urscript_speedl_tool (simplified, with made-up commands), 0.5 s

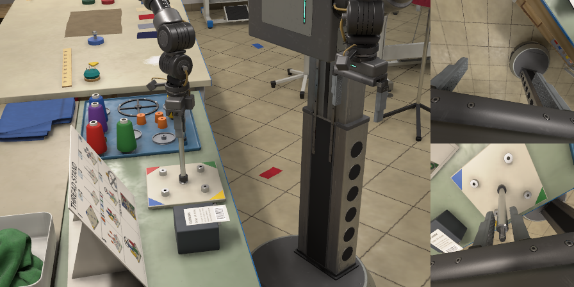R -129 790 1578, 0 100 1, 21 -1 98, 26. L 302 572 1232, 0 100 0, -61 0 79, 110. Base. Camera 984, -2 47 88, 100 3 0

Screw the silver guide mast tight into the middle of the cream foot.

right: speedl(in_tool([-0.001, -0.002, 0.000, -0.01, 0.01, -2.02]), a=5)
right: rq_move(194)
left: speedl(in_tool([0.000, 0.000, 0.000, 0.00, 0.00, 0.00]), a=5)
left: rq_move(0)
set_base([0.000, 0.000, 0.000])
